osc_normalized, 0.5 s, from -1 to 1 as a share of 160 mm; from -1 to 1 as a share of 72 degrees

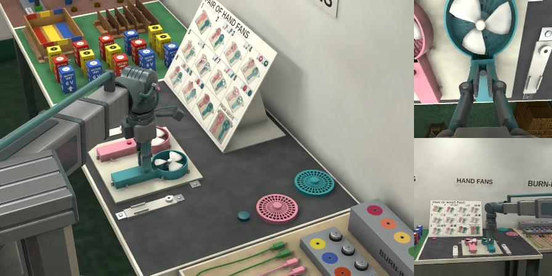R 465 -453 52, 0 0 -100, -100 0 0, 12. Camera -844 -40 1084, 75 -33 -58, -41 -91 -1

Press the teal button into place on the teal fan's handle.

[-0.003, -0.001, -0.082, 0.000, 0.000, 0.000, 1.00]
